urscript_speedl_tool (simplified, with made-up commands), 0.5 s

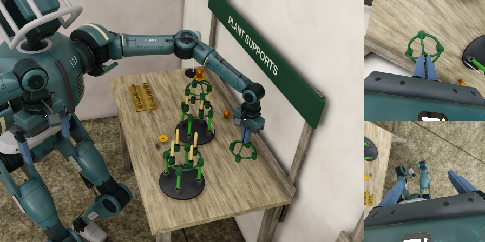R -314 680 730, 0 100 0, -58 0 -81, 110. L 276 959 1094, 0 100 1, -63 0 78, 5. Base. Camera 1740, 2 63 78, 100 -4 0

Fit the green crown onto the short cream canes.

right: speedl(in_tool([0.000, 0.000, 0.000, 0.00, 0.00, 0.00]), a=5)
right: rq_move(0)
left: speedl(in_tool([0.110, 0.018, -0.206, -0.01, 0.00, 0.33]), a=5)
left: rq_move(255)
set_base([0.000, 0.000, 0.000])
